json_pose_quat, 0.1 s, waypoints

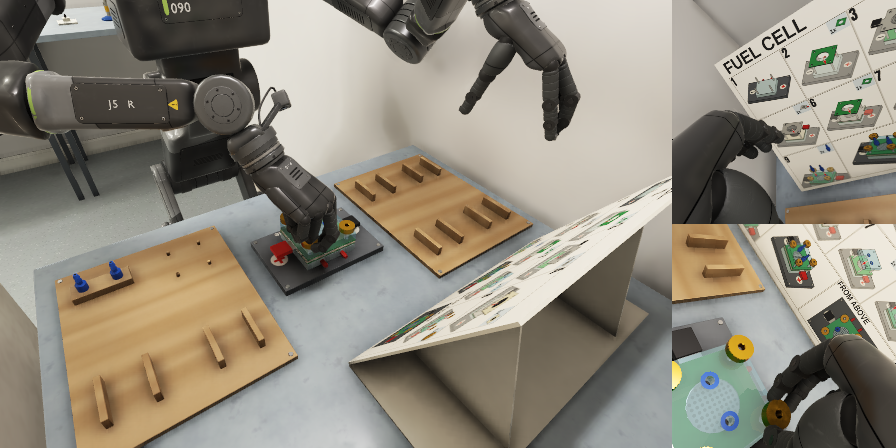R 518 -34 61, -1 0 -100, 85 53 0, 17, tips 14 30 124, 24 62 126, 6 62 125, -10 40 59, -21 40 53. L 619 224 235, 0 -1 -100, -94 -33 0, 96, tips 15 12 123, 21 -106 124, 4 -106 125, -13 -107 122, -28 -105 102. Base. Camera 889 -249 446, -63 45 -64, 56 83 3
{"right": {"position": [0.518, -0.034, 0.061], "rotation": [0.004, -0.482, -0.876, 0.000], "gripper": 0.017, "thumb": [0.014, 0.030, 0.124], "index": [0.024, 0.062, 0.126], "middle": [0.006, 0.062, 0.125], "ring": [-0.010, 0.040, 0.059], "little": [-0.021, 0.040, 0.053]}, "left": {"position": [0.619, 0.224, 0.235], "rotation": [0.003, 0.817, -0.577, 0.001], "gripper": 0.096, "thumb": [0.015, 0.012, 0.123], "index": [0.021, -0.106, 0.124], "middle": [0.004, -0.106, 0.125], "ring": [-0.013, -0.107, 0.122], "little": [-0.028, -0.105, 0.102]}, "base": [0.000, 0.000, 0.000]}

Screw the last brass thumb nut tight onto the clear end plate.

{"right": {"position": [0.517, -0.034, 0.060], "rotation": [0.005, -0.677, -0.736, 0.000], "gripper": 0.002, "thumb": [0.017, 0.045, 0.119], "index": [0.022, 0.051, 0.123], "middle": [0.005, 0.052, 0.121], "ring": [-0.010, 0.041, 0.057], "little": [-0.021, 0.041, 0.052]}, "left": {"position": [0.618, 0.224, 0.235], "middle": [0.004, -0.106, 0.126], "ring": [-0.013, -0.106, 0.122]}, "base": [0.000, 0.000, -0.001]}
